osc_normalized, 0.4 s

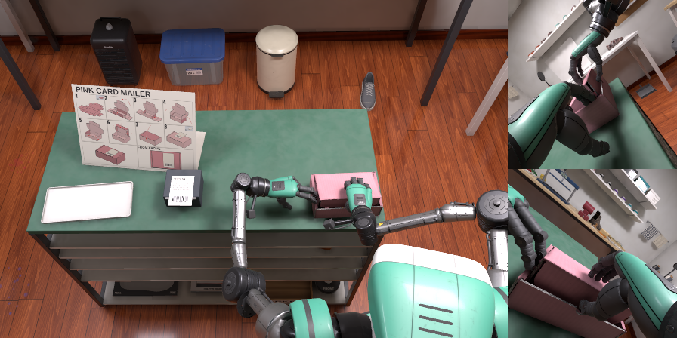R 538 -8 931, 47 -5 -88, 88 -7 47, 43, tips 15 18 124, 21 75 125, 4 77 125, -12 81 121, -28 75 109. L 549 140 892, -3 -55 -83, 5 83 -55, 78, tips 15 -1 124, 24 -94 126, 6 -93 125, -10 -40 66, -22 -39 59. Base. Camera -192 322 2237, 55 -2 -83, -7 -100 -2

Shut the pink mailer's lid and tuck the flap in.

[-0.056, -0.004, -0.007, 0.022, 0.278, 0.052, 0.06, -0.004, -0.050, 0.005, 0.000, 0.014, 0.000, 0.000, 0.013, 0.000, 0.000, 0.010, 0.000, 0.002, 0.012, 0.000, -0.030, 0.029, 0.102, -0.001, -0.001, 0.069, -0.44, 0.000, 0.000, 0.000, 0.000, 0.000, 0.000, 0.000, 0.000, 0.000, 0.000, 0.000, 0.000, 0.000, 0.000, 0.000, 0.000, 0.000, 0.000]
